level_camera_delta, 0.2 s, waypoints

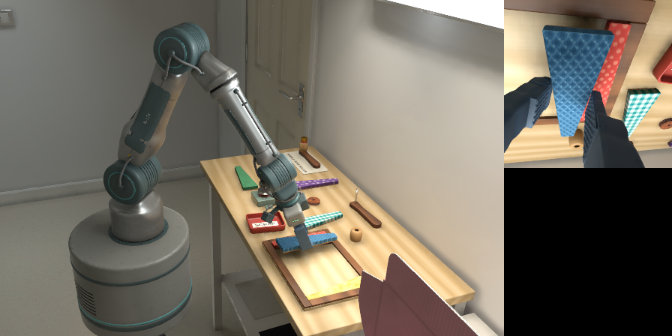R 150 782 1168, 33 90 28, -18 -23 96, 41. Base. Camera 844, 1 45 90, 100 -1 0

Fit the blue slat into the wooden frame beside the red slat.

R499503500500500501491 B500500500
